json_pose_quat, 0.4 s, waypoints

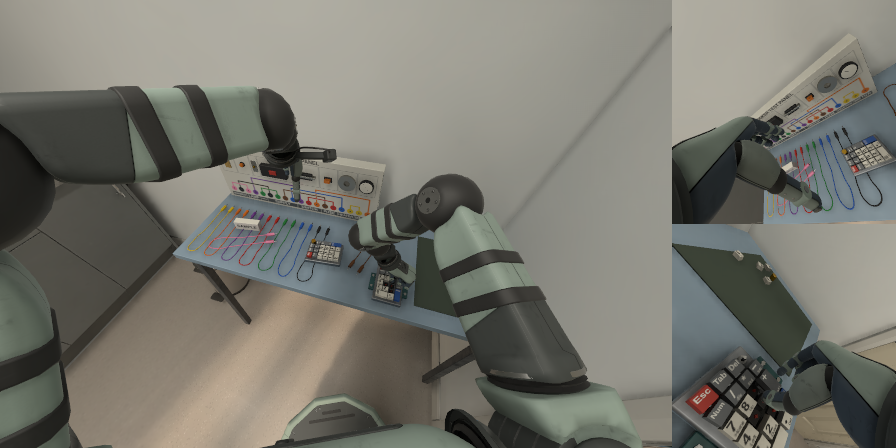R 450 -251 47, 1 2 -100, -41 -91 -2, 16, tips 13 19 105, 13 59 106, 6 37 57, -8 34 53. L 571 27 360, 0 0 -100, -100 0 0, 81, tips 13 10 103, 18 -89 104, 3 -89 105, -11 -90 102. Base. Camera 135 -11 684, 67 -9 -73, -13 -99 0
{"right": {"position": [0.450, -0.251, 0.047], "rotation": [0.010, -0.977, 0.212, -0.002], "gripper": 0.016, "thumb": [0.013, 0.019, 0.105], "index": [0.013, 0.059, 0.106], "middle": [0.006, 0.037, 0.057], "ring": [-0.008, 0.034, 0.053]}, "left": {"position": [0.571, 0.027, 0.360], "rotation": [0.000, 0.707, -0.707, -0.001], "gripper": 0.081, "thumb": [0.013, 0.010, 0.103], "index": [0.018, -0.089, 0.104], "middle": [0.003, -0.089, 0.105], "ring": [-0.011, -0.090, 0.102]}, "base": [0.000, 0.000, 0.000]}

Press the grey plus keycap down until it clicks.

{"right": {"position": [0.457, -0.237, 0.053], "rotation": [0.069, -0.974, 0.215, -0.015], "thumb": [0.012, 0.020, 0.105], "index": [0.012, 0.060, 0.106], "middle": [0.005, 0.037, 0.060], "ring": [-0.008, 0.034, 0.055]}, "left": {"position": [0.571, 0.026, 0.360]}}
